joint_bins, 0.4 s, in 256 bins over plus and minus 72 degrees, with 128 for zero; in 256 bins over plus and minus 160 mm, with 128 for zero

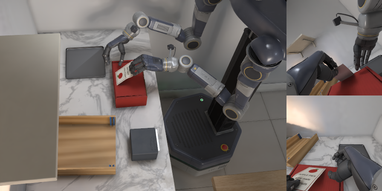R joints 6 11 6 103 28 -68 23, 535 -164 114, 22 63 -74, 94 -34 0, 40, tips 15 20 124, 21 75 125, 4 74 125, -12 75 122, -28 76 109. L joints -50 2 -5 99 -80 -44 77, 471 -78 161, 79 -17 -59, -58 10 -81, 0, tips 15 -40 123, 21 -51 125, 4 -52 124, -12 -48 121, -28 -49 109. Torso joints 557. Base. Camera 758 767 1321, -21 -50 -84, -95 30 6

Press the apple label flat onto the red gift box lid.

128 128 128 128 128 128 128 108 128 128 128 128 128 128 128 128 128 128 128 128 128 128 128 126 122 126 126 124 124 136 0 128 128 128 128 128 128 128 128 128 128 128 128 128 128 128 128 128 128 128
